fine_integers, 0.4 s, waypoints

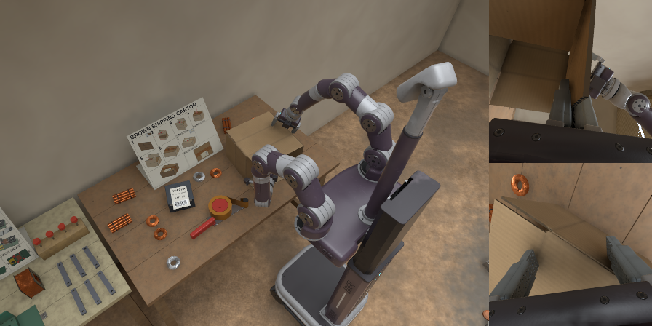R 543 -159 186, 37 -3 -93, -83 -47 -32, 94. L 439 25 188, 60 -80 -1, 1 0 100, 7. Base. Camera -274 808 1494, 47 -41 -78, -67 -75 -1
54298,-15896,18615,-25045,15139,-4990,9400,43945,2483,18777,15160,5160,4974,737,0,0,0

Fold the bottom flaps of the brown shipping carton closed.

53299,-22096,21424,-25347,15345,-4567,9400,44355,2167,21985,15305,6346,4896,4,6,11,-6
